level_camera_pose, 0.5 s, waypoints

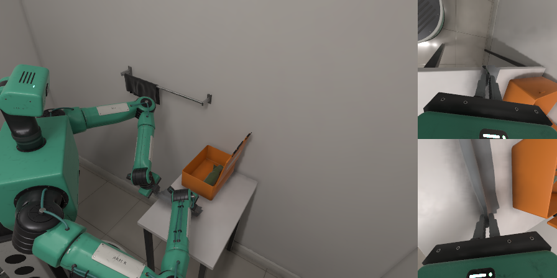R 20 995 726, 22 89 40, 42 -46 78, 9. L -167 994 821, 21 89 39, 43 -45 78, 8. Base. Camera 1063, 6 61 79, 99 -10 0
R505749431522589540542454578009 L458749455521589539543455578008 B500500500

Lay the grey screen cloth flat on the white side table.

R501755424527583549539444573008 L454754448526583549540444573006
